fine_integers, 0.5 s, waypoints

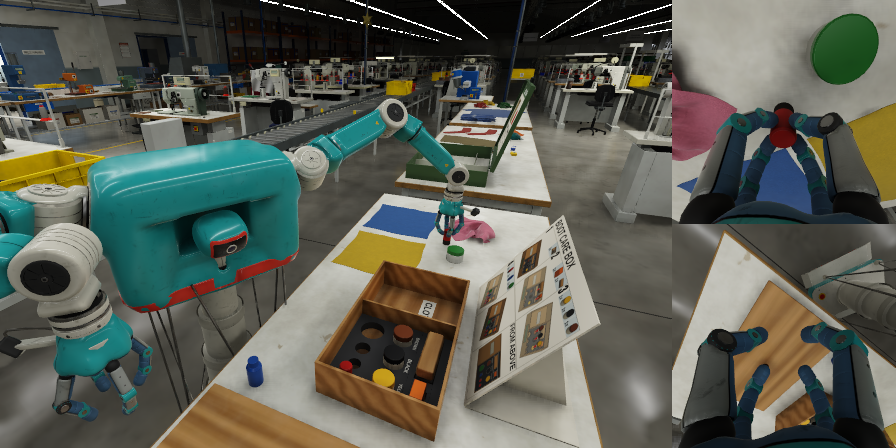R 373 -242 202, 1 0 -100, -35 94 0, 48, tips 0 -30 123, 31 0 123, 0 31 123, -31 0 123. L 165 766 62, -1 1 -100, 75 -66 -1, 20, tips 0 16 123, 17 0 123, 0 -18 123, -17 0 123. Base. Camera 817 -185 616, -73 52 -43, 58 81 -1
37320,-24249,20181,-5619,30829,41,4817,0,-3034,12343,3106,0,12331,0,3123,12314,-3094,0,12345,16497,76574,6203,-28544,-12841,9,2040,0,1600,12297,1688,0,12298,0,-1780,12254,-1686,0,12292,0,0,0

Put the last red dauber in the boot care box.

37326,-24261,20175,-5620,30831,46,4836,0,-3043,12341,3116,0,12326,0,3136,12310,-3139,0,12342,16715,75977,14536,-28653,-12888,35,558,0,493,11763,-14,0,11465,0,-198,11500,-72,0,11459,1,0,2
